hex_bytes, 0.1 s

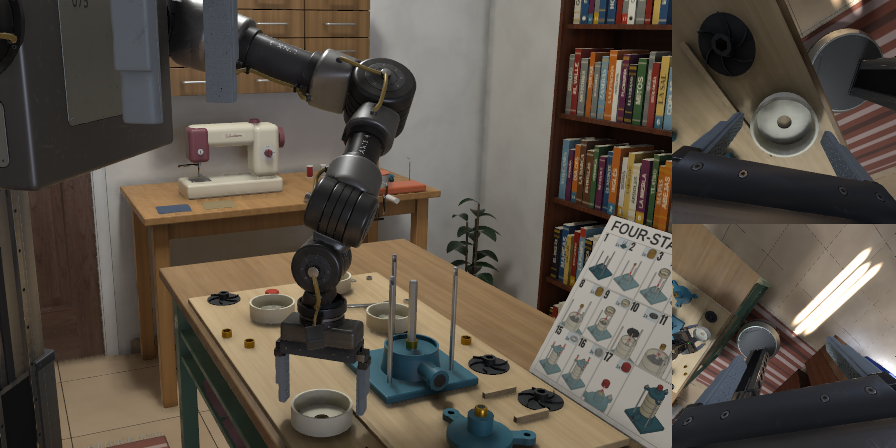R -94 42 477, 0 100 0, -22 0 -98, 110. L -18 528 987, 0 100 0, -95 0 32, 108. Base. Camera 579, 0 26 97, 100 0 0

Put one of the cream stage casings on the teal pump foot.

800800800800800800000800800800800800800382800800800
